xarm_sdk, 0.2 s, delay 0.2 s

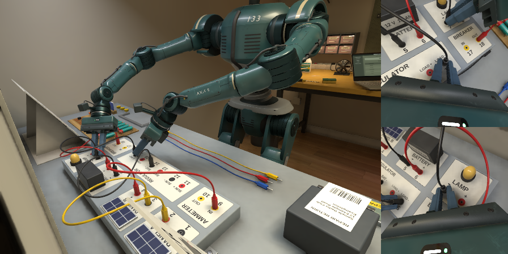R 666 -170 55, 44 48 -76, 73 -69 -1, 12. L 568 -76 55, 48 -48 -73, -72 -70 -1, 12. Base. Camera 860 531 397, -61 -69 -39, -73 68 -7
right.set_servo_cartesian([665.6, -170.4, 55.1, -179.6, -40.5, 46.5])
right.set_gripper_position(94)
left.set_servo_cartesian([568.2, -75.9, 55.1, -178.9, -42.8, -46.6])
left.set_gripper_position(94)
base.move(0.0, 0.0, 0.0)

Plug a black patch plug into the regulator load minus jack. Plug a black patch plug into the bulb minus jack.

right.set_servo_cartesian([665.5, -169.6, 54.4, -179.1, -39.3, 46.2])
right.set_gripper_position(179)
left.set_servo_cartesian([568.4, -75.1, 55.3, -179.0, -41.1, -46.5])
left.set_gripper_position(179)
